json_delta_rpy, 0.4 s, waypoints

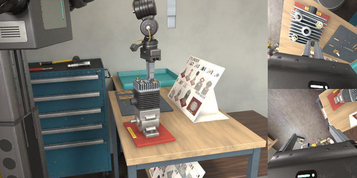R 585 -293 497, 0 0 -100, 0 100 0, 110. L 507 75 262, 0 1 -100, -48 88 1, 12. Base. Camera 567 -980 518, -12 95 -29, 99 12 -4

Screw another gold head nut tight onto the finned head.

{"right": {"position": {"x": 0.0, "y": -0.2, "z": 0.0}}, "left": {"position": {"x": -0.4, "y": -0.9, "z": -0.2}, "rotation": {"roll": 0.0, "pitch": 0.0, "yaw": -0.1}, "grip": 0.21}, "base": {"forward": 0.2, "left": 0.0, "turn_left": 0.0}}
